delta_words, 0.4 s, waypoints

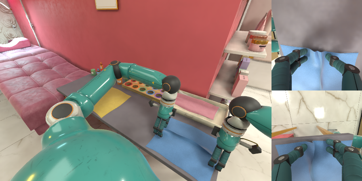R 295 483 256, -6 100 -7, -61 -9 -79, 50, tips 0 -34 146, 12 33 147, -12 33 147. L 117 484 396, -5 100 -8, 61 10 79, 48, tips 0 32 145, 12 -33 147, -12 -33 147. Base. Camera 503, -1 55 83, 100 2 0

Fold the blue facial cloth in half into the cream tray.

R left 1 away 2 tipaway 3 tipright 2 close 8t500505499i500494499m500494499 L left 2 down 1 near 1 tipaway 1 tipright 1 close 1t500500501i500500500m500500500 B500500500
